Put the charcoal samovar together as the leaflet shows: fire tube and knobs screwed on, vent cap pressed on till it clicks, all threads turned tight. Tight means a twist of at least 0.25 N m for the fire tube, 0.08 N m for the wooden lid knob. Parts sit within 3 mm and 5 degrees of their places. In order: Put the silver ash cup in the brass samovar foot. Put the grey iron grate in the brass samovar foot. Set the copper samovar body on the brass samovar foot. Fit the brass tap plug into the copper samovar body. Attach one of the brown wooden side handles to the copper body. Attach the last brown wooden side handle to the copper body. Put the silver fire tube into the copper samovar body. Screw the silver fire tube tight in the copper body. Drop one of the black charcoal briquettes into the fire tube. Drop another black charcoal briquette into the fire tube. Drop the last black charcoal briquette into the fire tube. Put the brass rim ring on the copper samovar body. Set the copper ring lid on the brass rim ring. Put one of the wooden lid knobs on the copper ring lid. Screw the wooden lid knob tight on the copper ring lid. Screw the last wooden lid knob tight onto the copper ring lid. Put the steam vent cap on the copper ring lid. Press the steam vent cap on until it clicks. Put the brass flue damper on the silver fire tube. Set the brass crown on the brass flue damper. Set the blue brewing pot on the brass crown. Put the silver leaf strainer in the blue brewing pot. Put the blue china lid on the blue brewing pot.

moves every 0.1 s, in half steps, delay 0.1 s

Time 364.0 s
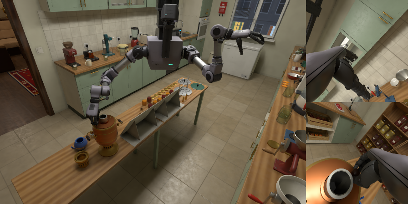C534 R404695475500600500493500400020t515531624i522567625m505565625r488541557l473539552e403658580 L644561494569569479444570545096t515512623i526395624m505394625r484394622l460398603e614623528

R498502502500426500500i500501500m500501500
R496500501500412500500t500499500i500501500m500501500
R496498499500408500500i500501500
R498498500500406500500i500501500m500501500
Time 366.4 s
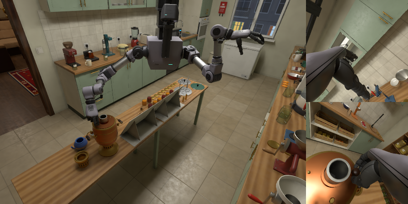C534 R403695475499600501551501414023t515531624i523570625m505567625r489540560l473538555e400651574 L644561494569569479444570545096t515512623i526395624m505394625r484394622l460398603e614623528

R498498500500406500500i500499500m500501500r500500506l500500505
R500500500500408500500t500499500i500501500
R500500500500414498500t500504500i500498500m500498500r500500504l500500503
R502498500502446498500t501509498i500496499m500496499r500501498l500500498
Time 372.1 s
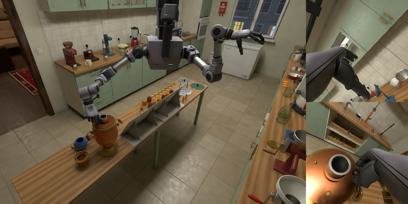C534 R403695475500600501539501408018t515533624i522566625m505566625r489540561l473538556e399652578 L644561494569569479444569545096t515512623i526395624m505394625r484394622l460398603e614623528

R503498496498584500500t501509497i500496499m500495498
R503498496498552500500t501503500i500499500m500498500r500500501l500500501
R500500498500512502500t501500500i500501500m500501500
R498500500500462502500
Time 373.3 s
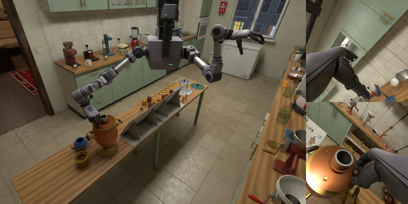C534 R402695475500600499591500459023t515530624i523570625m505567625r489540565l473538559e410651553 L644561494569569479444570545096t515512623i526395624m505394625r484394622l460398603e614623528

R504500501502488500500i500499500m500499500
R500502502502536500500t501507498i500496500m500497499r500500497l500500498
R500500500502574500500i500495499m500495498
R501500504502590500500t501507497r500500497l500500497
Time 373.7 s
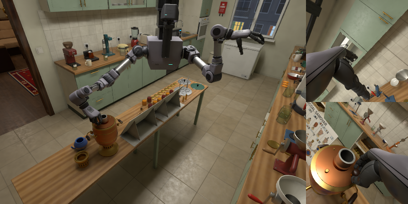C534 R403695474499600500589500455020t515533624i522568625m505567625r489540564l473538559e407652560 L644561493569569479444570545096t515512623i526395624m505394625r484394622l460398603e614623528

R504500503500592500500t501508498i500496499m500495498r500500497
R504500501498590500500t501509497i500496499l500500498
R504500499496592499500t501510497r500500497l500500498
R505500497496592499500t501511497i500495499m500494499r500500497l500500498
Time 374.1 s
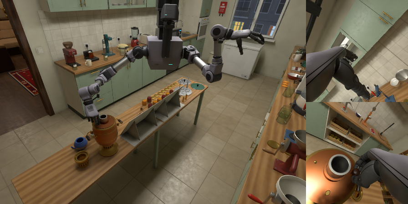C534 R403695475499600501540502408019t515533623i522568625m505566624r489540561l473538556e400652578 L644561494569569479444569545096t515512623i526395624m505394625r484394622l460398603e614623528

R505500497498586500500t501508498i500496499m500496499r500500498
R502498498498554500500t501503500i500499500m500499500r500500501l500500501
R500498498498510500500t501500500i500501500m500501500r500500502
R498500500500464500500t501500500
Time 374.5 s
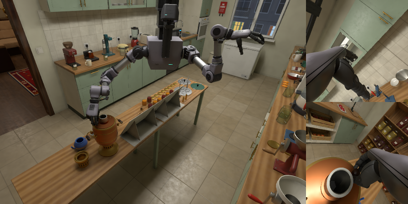C534 R404695475500600500492500400020t514532624i522567625m505566625r489540560l473538555e403658580 L644561494569569479444570545096t515512623i526395624m505394625r484394622l460398603e614623528

R498502500500426500500t500500499i500502500m500501499
R498500500500410500500t500499499m500501499
R498498500500408500500
R498498500500408500500m500501500
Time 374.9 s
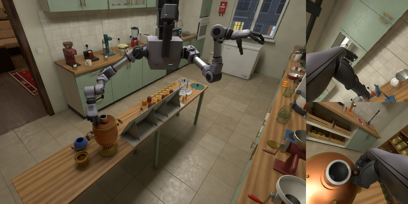C534 R403696475499600501544501410023t515531623i523570625m505568624r489540561l473538556e400651574 L644561494569569479444569545096t515512623i526395624m505394625r484394622l460398603e614623528

R498498500500406498500t500498501m500500501r500500505l500500504
R498498500500406498500t500500501i500501500m500502501
R500498498500414500500l500500503
R504498501502448500500t500503500r500500502
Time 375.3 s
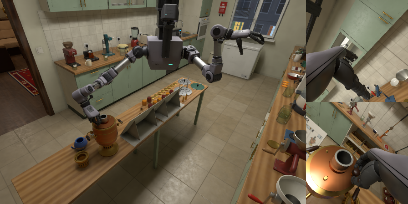C534 R402695475500600499591500459025t515530624i523570625m505569625r489540565l473538559e410651554 L644561494569569479444570545096t515512623i526395624m505394625r484394622l460398603e614623528

R504500501502488500500t500501500i500501500
R498502502502538500500t500503499i500499500m500498499r500500499l500500499
R498502502502576500500t501507498i500496500m500495499r500500497l500500498
R501500504502590500500t501512497i500494499m500493498l500500497
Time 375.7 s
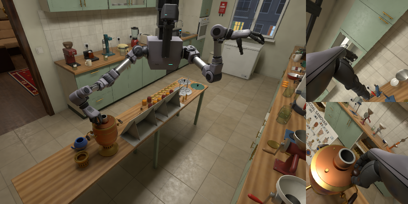C534 R402695474500600500589500454023t515532624i523571625m505569625r489540565l473538559e407652561 L644561493569569479444570545096t515512623i526395624m505394625r484394622l460398603e614623528

R504500501500592500500t501510497r500500497
R504500499498592500500t501510497i500494499m500494498r500500497l500500498
R504500499496592499500l500500498
R504500499496592499500r500500497l500500498
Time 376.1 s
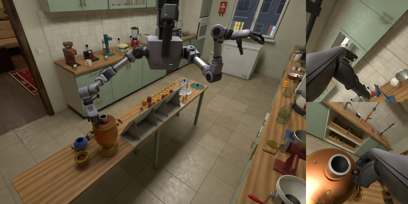C534 R403695475499600501539502408019t515534623i522569625m505567624r489540561l473538556e400652578 L644561494569569479444569545096t515512623i526395624m505394625r484394622l460398603e614623528

R505498497498584500500t502510497m500495499l500500498
R503498496498554500500r500501497l500501498
hold
Rt502512497r500501498l500501498
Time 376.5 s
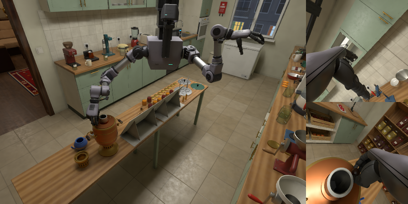C534 R404695475500600500491500400019t515534623i522568625m505566625r488541558l473538554e404658580 L644561494569569479444570545096t515512623i526395624m505394625r484394622l460398603e614623528

hold
Rt501509498i500496499m500496499r500501499
Rt500503499i500499500m500499500r500500501l500500501
R498500498500492500500t500499500i500501500m500501500
R498500500500460500500
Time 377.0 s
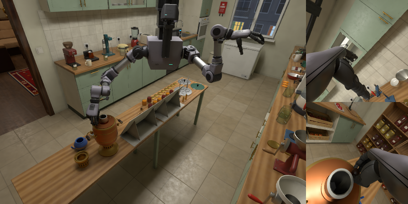C534 R404695475500600500492500400020t515533624i522568625m505566625r488542557l473539553e403658580 L644561494569569479444570545096t515512623i526395624m505394625r484394622l460398603e614623528

R498500502500426500500t500500499i500501500m500501500
R496500501500412500500t500499500i500501500m500501500
R498500500500408500500t500499500i500501500m500501500
R500500500500408500500t500499500i500501500
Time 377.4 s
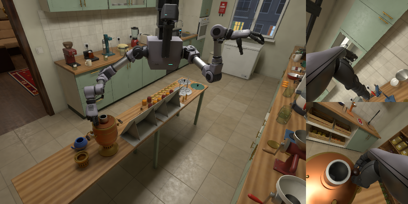C534 R403695475499600500544501410023t515531624i523570625m505568625r488541558l473539553e400651575 L644561494569569479444569545096t515512623i526395624m505394625r484394622l460398603e614623528

R500498500500406498500t500499501m500498500r500499508l500499506
R498498500500408498500m500499500
R500500498500412498500t500502500i500498500m500498500r500499506
R504500499502446500500t501508497i500495499m500496498r500500499l500500499
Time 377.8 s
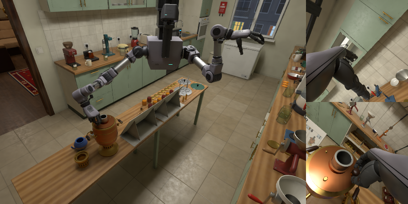C534 R402695475500600499591499459025t515530625i523571625m505568625r489540565l473538558e410651554 L644561494569569479444570545096t515512623i526395624m505394625r484394622l460398603e614623528

R504500501504488501500t501514496i499492499m500493498r500500497
R499502504504538503500t501511497i500494499m500495498
R499500504502576502500r500500497l500500498
R501502504500590500500m500495498r500500497l500500498
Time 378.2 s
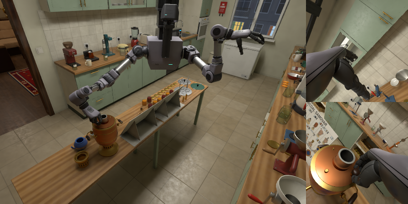C534 R403695474499600500589501455019t515533624i522568625m505566625r489540563l473538557e407652561 L644561493569569479444570545096t515512623i526395624m505394625r484394622l460398603e614623528

R502502502500592500500t502511496i500494498m500494498l500500498
R502502500498594500500t502511497r500501497l500500498
R504500499498594500500i500495499l500501498
R504500499498592500500m500495499r500501497l500501498
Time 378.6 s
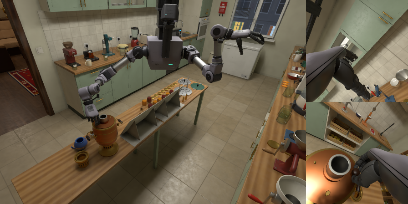C534 R403695475499600501539502408018t515533624i522568625m505565624r488541559l473538554e400652578 L644561494569569479444569545096t515512623i526395624m505394625r484394622l460398603e614623528

R505500497496584499500t501508497i500496499m500496499
R502500498496552499500t500503499i500499499m500499499r500500501l500499500
R502500498498514500500t500500499i500501500m500500499l500499501
R500500500500464500500t501500500m500501500
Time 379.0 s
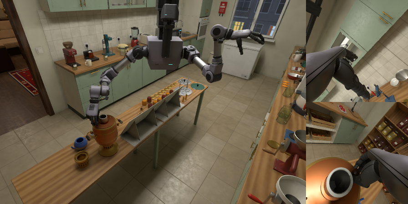C534 R404695475500600500492500400020t514532624i522568624m505566624r488541558l473538553e403658580 L644561494569569479444570545096t515512623i526395624m505394625r484394622l460398603e614623528

R498500500500426500500t501500500i500501500m500501500l500500501
R496500501500410500500t500499500i500501500m500501500
R498500500500408500500i500501500m500501500
R498498500500406500500m500501500
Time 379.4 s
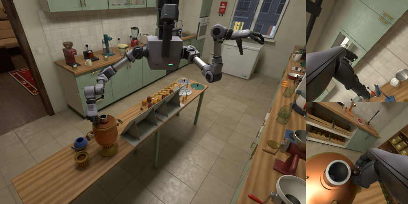C534 R403696475499600500544501410023t515531624i523570625m505568624r488541559l473538554e400651574 L644561494569569479444570545096t515512623i526395624m505394625r484394622l460398603e614623528

R498498500500406500500t500499501i500502501m500500501r500499507l500500506
R498498500500408500500t500502501m500501501
R500498500500414498500i500501500r500499506l500500504
R504498499502446498500t501502499i500497499m500498499
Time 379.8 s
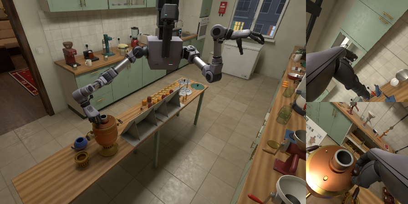C534 R402695475500600499591500459025t515531624i523572626m505569625r489540565l473538559e410651554 L644561494569569479444570545096t515512623i526395624m505394625r484394622l460398603e614623528

R504500501502488500500t501507498i499493499m500494499r500500498l500500498
R500502502504538503500t501513496i499491499m500492498r500500497l500500497
R498502502502576502500m500493498
R500502502500592500500r500500497l500500498
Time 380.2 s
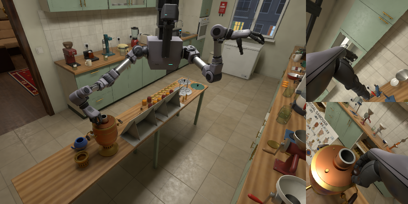C534 R403695474499600500589501455019t515533624i522568625m505567625r489540563l473538557e407652561 L644561494569569479444570545096t515512623i526395624m505394625r484394622l460398603e614623528

R502502502500592498500i500494498m500493497r500500497l500500498
R504502501500592498500l500500498
R504502501498592500500t502512496m500493498r500500497l500500498
R504502499496594499500
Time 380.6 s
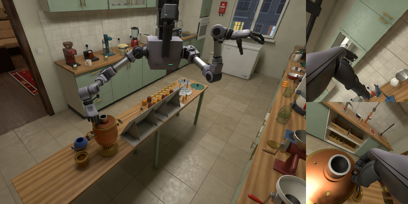C534 R403695475499600501540502409018t515533624i522567625m505566625r489540560l473538555e400652578 L644561494569569479444569545096t515512623i526395624m505394625r484394622l460398603e614623528

R502500498496588499500t501509497i500496499m500495498l500500499
R502500498498554500500t500503499i500499500m500499499r500500501
R500500498500512500500t499500500i500501500m500501500r500500502l500500501
R498500500500464500500
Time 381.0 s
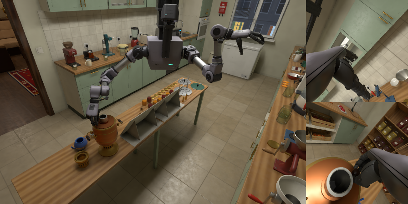C534 R404695475500600500493500400020t514532624i522567625m505567625r489540559l473538554e403658580 L644561494569569479444570545096t515512623i526395624m505394625r484394622l460398603e614623528

R498502502500428502500t500499500i500501500m500501500
R496500501500412500500i500501500m500501500
R498498500500408498500t501498500i500502500m500502500
R498498498500408500500
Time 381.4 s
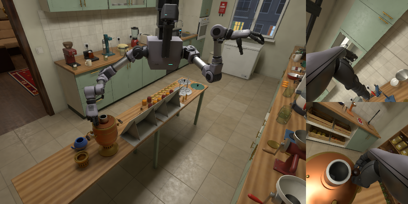C534 R403696475499600501544501410023t514531624i522569625m505568625r489540560l473538555e400651574 L644561494569569479444570545096t515512623i526395624m505394625r484394622l460398603e614623528

R500498498500406500500t501500500i500500501m500499500r500500506l500500505
R500498498500406498500t500503500i500495500m500496500
R500498498500414498500i499492500
R504498501500446498500i499495500m500501500
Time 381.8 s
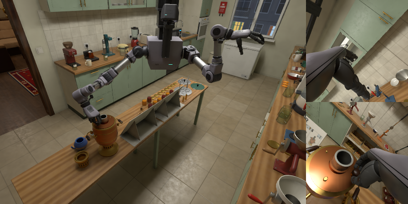C534 R403695475500600499591500459022t515531624i522568625m505567625r489540566l473538559e411651553 L644561494569569479444570545096t515512623i526395624m505394625r484394622l460398603e614623528

R502500502502490500500i500499500m500499500
R497502504504538503500t501508497i500499499m500497499r500500498l500500498
R498500502502574502500r500500497
R502500502500590500500t501508498i500497499l500500497
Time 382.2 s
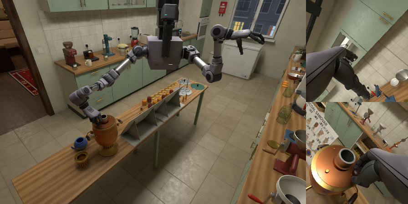C534 R403695475499600500589501455020t515532624i522567625m505567625r489540565l473538559e407652561 L644561493569569479444570545096t515512623i526395624m505394625r484394622l460398603e614623528

R502500500498594500500t501508498i500496499m500495498r500500497
R504500499498594500500t501509498i500495499r500500497l500500498
R504500499498594498500t501511497i500494499m500494498l500500498
R504500499498592498500r500500497l500500498
